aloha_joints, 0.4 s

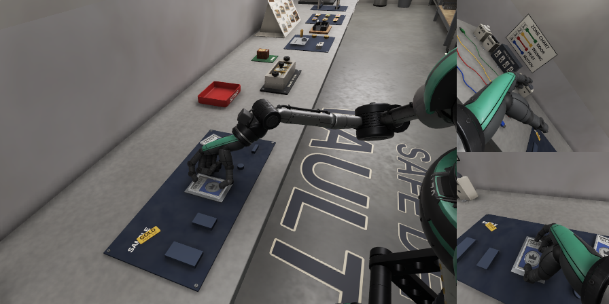R joints 42 37 -37 107 48 -58 56, 560 -51 21, -1 62 -79, 100 1 0, 38, tips 15 11 114, 14 83 115, 6 44 74, -10 40 66, -21 39 60. L joints -2 23 74 131 91 -73 62, 353 458 285, 71 -71 -1, -71 -71 3, 96, tips 15 12 123, 21 -106 124, 4 -106 125, -13 -107 122, -28 -104 102. Torso joints 216. Base. Camera 273 426 523, 34 -73 -59, -92 -40 -5
[-0.034, 0.404, 1.283, 2.286, 1.585, -1.270, 1.089, 1.00, 0.015, 0.012, 0.123, 0.021, -0.106, 0.124, 0.004, -0.106, 0.125, -0.013, -0.107, 0.122, -0.028, -0.104, 0.102, 0.729, 0.638, -0.647, 1.871, 0.830, -1.012, 0.970, 0.40, 0.015, 0.011, 0.114, 0.014, 0.083, 0.115, 0.006, 0.044, 0.074, -0.010, 0.040, 0.066, -0.021, 0.039, 0.060, 0.216, 0.000, 0.000, 0.000]

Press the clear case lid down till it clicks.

[-0.033, 0.404, 1.283, 2.285, 1.585, -1.270, 1.089, 1.00, 0.015, 0.012, 0.123, 0.021, -0.106, 0.124, 0.004, -0.106, 0.125, -0.013, -0.107, 0.122, -0.028, -0.104, 0.102, 0.749, 0.638, -0.638, 1.885, 0.838, -1.044, 0.981, 0.39, 0.014, 0.011, 0.115, 0.015, 0.084, 0.115, 0.006, 0.044, 0.074, -0.010, 0.040, 0.066, -0.021, 0.039, 0.060, 0.216, 0.000, 0.000, 0.000]
